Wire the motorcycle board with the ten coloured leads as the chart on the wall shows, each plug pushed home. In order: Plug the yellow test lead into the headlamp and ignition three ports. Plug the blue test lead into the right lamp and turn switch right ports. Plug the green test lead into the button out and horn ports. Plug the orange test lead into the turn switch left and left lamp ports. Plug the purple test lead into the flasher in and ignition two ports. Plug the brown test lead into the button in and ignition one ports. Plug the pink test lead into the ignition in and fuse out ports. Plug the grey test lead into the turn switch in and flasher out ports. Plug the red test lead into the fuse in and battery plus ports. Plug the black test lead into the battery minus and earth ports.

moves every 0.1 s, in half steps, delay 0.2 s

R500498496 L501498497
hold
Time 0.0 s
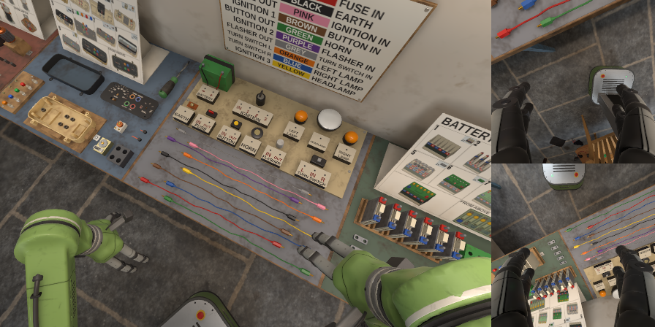C571 R539615237500600500435500576126t518426647i518574647m482574647r482426647e510570168 L416668253500600500565500424126t518574647i518426647m482426647r482574647e415628178

hold
L498498496
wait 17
Rt500502500i500499500m500499500r500501500 L519494498505502496500t500498500i500502500m500502500r500498500
Rt500507500i500493500m500493500r500507500 L542486500506502490500t500493500i500507500m500507500r500493500
Rt500512500i500488500m500488500r500512500 L569480500510504484500t500488500i500512500m500512500r500488500
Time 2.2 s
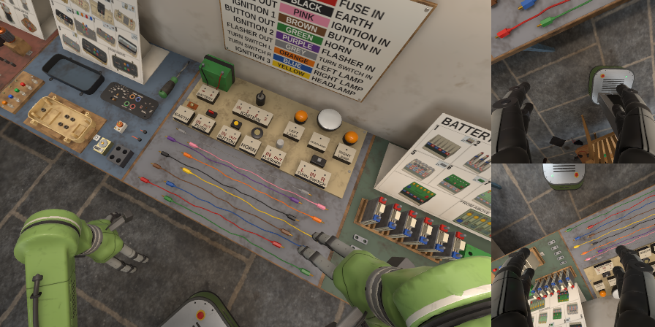C571 R539615237500600500435500576126t518427647i518573647m482573647r482427647e510570168 L418668253501600501564500423126t518574647i518426647m482426647r482574647e415628178

Rt500511500i500489500m500489500r500511500 L589474502514506478500t500489500i500511500m500511500r500489500
Rt500509499i500490499m500490499r500510499 L600472501515508475500t500491500i500511500m500511500r500489500
Rt500506500i500489500m500489500r500511500 L500502496499500498500t500494500i500511500m500511500r500489500
R499502498t500505500i500489500m500489500r500511500 L500504496t500495500i500511500m500511500r500489500
Rt500505500i500488500m500488500r500512500 Lt500495500i500511500m500511500r500489500
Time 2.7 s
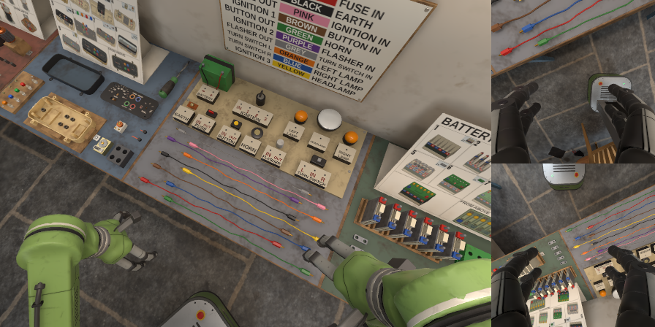C571 R539614237500600500435500576099t518442646i518557647m482557647r482443647e510570167 L425665253506600505564500423099t518558647i518443647m482443647r482557647e416627177

Rt500506500i500489497m500489497r500511497 Lt500494499i500511497m500511497r500489497
Rt500508500i500489493m500489493r500511493 Lt500493500i500511493m500511493r500489493
R500498496t500508500i500488487m500488487r500512487 Lt500492500i500512488m500512488r500488488
Rt500509498i500488487m500488487r500512487 Lt500491497i500512486m500512486r500488486
Rt500509493i500489490m500489490r500511490 Lt500491494i500511490m500511490r500489490
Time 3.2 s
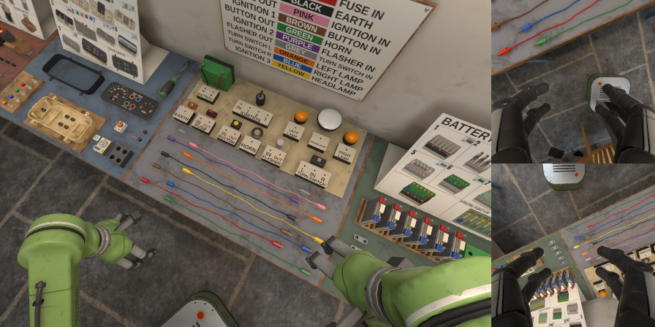C571 R539615237500600500435500576074t518450647i518540642m482540642r482460642e510570168 L425665253507600505564500423075t518550647i518459643m482459643r482541643e416627177

Rt500509490i500489495m500489495r500511495 Lt500491491i500511495m500511495r500489495
Rt500510487i500490498m500490498r500510498 Lt500490489i500510499m500510499r500490499
Rt500511490i500495500m500495500r500505500 Lt500489490i500505500m500505500r500495500
Rt500509494i500495500m500495500r500505500 Lt500490493i500505500m500505500r500495500
Rt500508497i500496500m500496500r500504500 Lt500492497i500504500m500504500r500496500
